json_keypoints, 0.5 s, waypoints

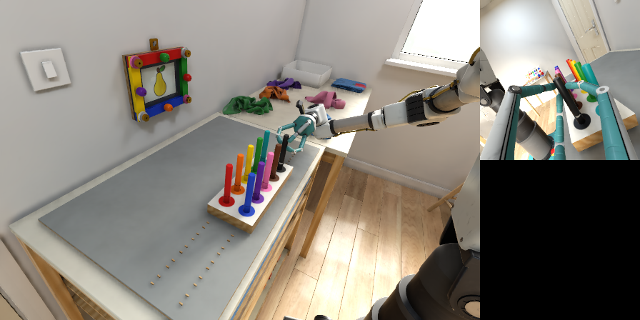R 416 -303 145, 5 100 -2, 51 -4 -86, 21, tips 0 -16 199, 16 10 200, -14 7 199. Base. Camera 234 390 529, 37 -75 -56, -86 -50 9
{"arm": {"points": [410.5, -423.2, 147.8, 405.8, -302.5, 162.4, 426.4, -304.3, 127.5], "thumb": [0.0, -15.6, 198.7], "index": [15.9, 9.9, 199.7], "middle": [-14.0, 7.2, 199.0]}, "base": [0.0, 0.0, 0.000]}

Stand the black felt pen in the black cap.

{"arm": {"points": [410.1, -424.0, 140.0, 409.2, -303.6, 147.8, 422.1, -304.8, 125.9], "thumb": [0.0, -13.8, 197.7], "index": [11.5, 6.8, 197.7], "middle": [-10.7, 6.8, 198.1]}}
